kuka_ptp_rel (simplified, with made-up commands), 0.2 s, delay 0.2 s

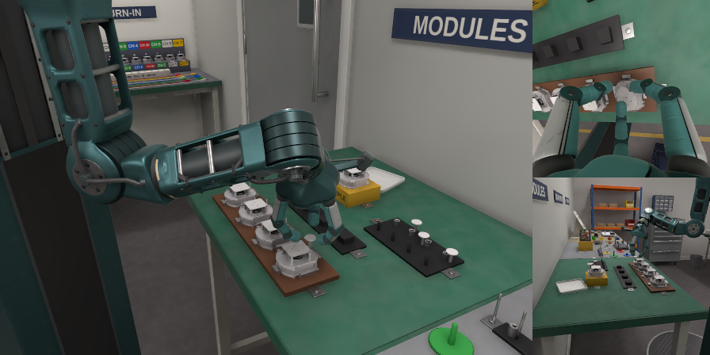R joints -8 -5 114 58 -100 106, 328 172 74, -3 29 -96, 13 -95 -29, 32, tips 0 -23 153, 20 12 152, -22 13 153. Torso joints 749. Base. Camera 503 -364 429, -39 82 -42, 91 42 -2

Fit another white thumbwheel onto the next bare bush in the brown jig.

PTP_REL {A1 0.03, A2 0.09, A3 0.56, A4 0.13, A5 -0.36, A6 0.54}
GRIP(30.7)
